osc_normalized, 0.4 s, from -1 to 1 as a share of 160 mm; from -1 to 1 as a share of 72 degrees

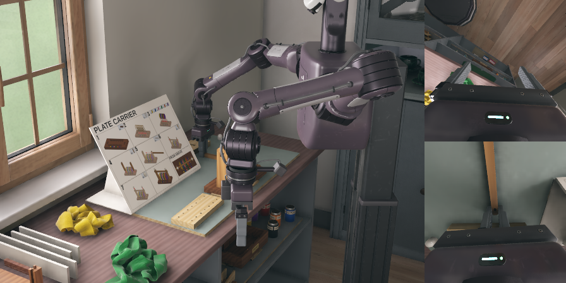R 444 -572 24, 0 0 -100, 48 88 0, 13. L 332 505 286, 0 0 -100, 0 100 0, 110. Base. Camera 387 1724 973, 1 -93 -36, -100 -1 0

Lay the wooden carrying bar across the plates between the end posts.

[0.002, 0.023, 0.186, -0.001, 0.000, 0.007, 0.86, 0.000, 0.000, 0.000, 0.000, 0.000, 0.000, -1.00, 0.000, 0.000, 0.000]
